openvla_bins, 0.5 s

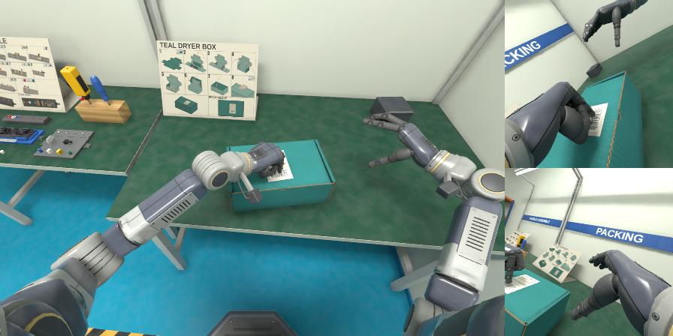R 313 -67 589, -62 -2 78, -20 -96 -18, 96, tips 15 -12 123, 21 105 124, 4 106 125, -12 107 122, -28 105 102. L 78 5 656, 38 35 86, -70 71 2, 0, tips 21 -44 80, 17 -47 124, 6 -43 74, -10 -40 66, -22 -39 60. Base. Head 0 50. Camera 634, 0 -64 -77

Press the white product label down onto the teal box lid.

128 128 128 128 128 128 255 128 128 128 128 128 128 128 128 128 128 128 128 128 128 128 69 116 92 117 101 134 0 128 128 128 128 128 128 128 128 128 128 128 128 128 128 128 128 128 128 128 128
